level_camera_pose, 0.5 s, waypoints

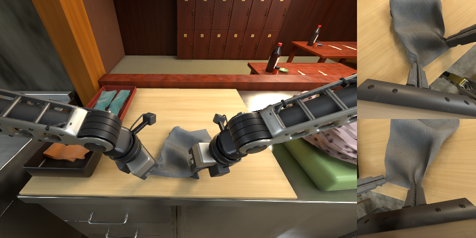R 50 383 241, -38 90 22, 91 32 27, 2. L -70 382 246, 34 91 24, 62 -2 -79, 2. Base. Head 0 40. Camera 415, 0 64 77, 100 0 0
R512596310462590522591532527002 L483596311534591524562498421002 B500500500 E500500

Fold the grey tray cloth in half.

R512598308462589524591531526003 L482598309534591525562498421003
